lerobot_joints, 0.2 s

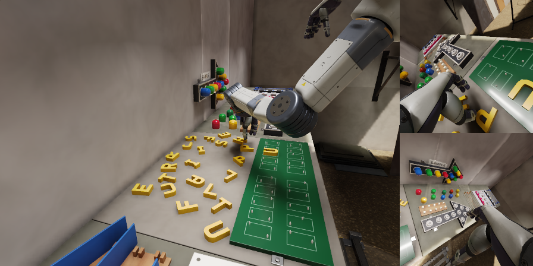R joints 99 10 -76 100 -117 102 -97, 517 60 461, 0 0 -100, 100 0 0, 96, tips 15 -12 123, 21 106 124, 4 106 125, -13 107 122, -28 104 102. L joints 10 36 -3 84 67 -72 -58, 506 349 57, -1 0 -100, -60 80 0, 51, tips 15 -14 124, 24 -79 125, 7 -80 125, -10 -40 66, -22 -39 59. Torso joints 882. Base. Camera -345 784 413, 91 -22 -34, -25 -97 -3
{"right_j1.pos": 98.8, "right_j2.pos": 10.3, "right_j3.pos": -76.4, "right_j4.pos": 99.9, "right_j5.pos": -116.6, "right_j6.pos": 101.8, "right_j7.pos": -96.5, "right_grip.pos": 100, "right_thumb_x.pos": 14.9, "right_thumb_y.pos": -12.0, "right_thumb_z.pos": 123.1, "right_index_x.pos": 21.1, "right_index_y.pos": 105.6, "right_index_z.pos": 124.2, "right_middle_x.pos": 3.9, "right_middle_y.pos": 106.3, "right_middle_z.pos": 125.3, "right_ring_x.pos": -12.6, "right_ring_y.pos": 106.7, "right_ring_z.pos": 121.6, "right_little_x.pos": -28.1, "right_little_y.pos": 104.4, "right_little_z.pos": 102.2, "left_j1.pos": 9.6, "left_j2.pos": 35.8, "left_j3.pos": -3.0, "left_j4.pos": 83.5, "left_j5.pos": 66.9, "left_j6.pos": -71.9, "left_j7.pos": -58.4, "left_grip.pos": 53, "left_thumb_x.pos": 14.8, "left_thumb_y.pos": -13.7, "left_thumb_z.pos": 124.2, "left_index_x.pos": 23.7, "left_index_y.pos": -79.3, "left_index_z.pos": 125.5, "left_middle_x.pos": 6.6, "left_middle_y.pos": -79.9, "left_middle_z.pos": 125.4, "left_ring_x.pos": -9.8, "left_ring_y.pos": -40.0, "left_ring_z.pos": 66.1, "left_little_x.pos": -21.7, "left_little_y.pos": -39.0, "left_little_z.pos": 59.4, "t1.pos": 881.9, "forward.pos": 0.0, "left.pos": 0.0, "turn_left.pos": 0.0}

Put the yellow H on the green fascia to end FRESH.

{"right_j1.pos": 98.8, "right_j2.pos": 10.3, "right_j3.pos": -76.3, "right_j4.pos": 100.0, "right_j5.pos": -116.5, "right_j6.pos": 101.8, "right_j7.pos": -96.5, "right_grip.pos": 100, "right_thumb_x.pos": 14.9, "right_thumb_y.pos": -12.0, "right_thumb_z.pos": 123.1, "right_index_x.pos": 21.1, "right_index_y.pos": 105.6, "right_index_z.pos": 124.3, "right_middle_x.pos": 3.9, "right_middle_y.pos": 106.3, "right_middle_z.pos": 125.3, "right_ring_x.pos": -12.6, "right_ring_y.pos": 106.7, "right_ring_z.pos": 121.6, "right_little_x.pos": -28.1, "right_little_y.pos": 104.4, "right_little_z.pos": 102.2, "left_j1.pos": 21.7, "left_j2.pos": 34.4, "left_j3.pos": -7.7, "left_j4.pos": 68.0, "left_j5.pos": 69.2, "left_j6.pos": -75.0, "left_j7.pos": -70.6, "left_grip.pos": 53, "left_thumb_x.pos": 14.8, "left_thumb_y.pos": -13.7, "left_thumb_z.pos": 124.3, "left_index_x.pos": 23.7, "left_index_y.pos": -79.4, "left_index_z.pos": 125.5, "left_middle_x.pos": 6.6, "left_middle_y.pos": -80.0, "left_middle_z.pos": 125.3, "left_ring_x.pos": -9.9, "left_ring_y.pos": -40.1, "left_ring_z.pos": 66.6, "left_little_x.pos": -21.3, "left_little_y.pos": -38.8, "left_little_z.pos": 59.0, "t1.pos": 882.0, "forward.pos": 0.0, "left.pos": 0.0, "turn_left.pos": 0.0}
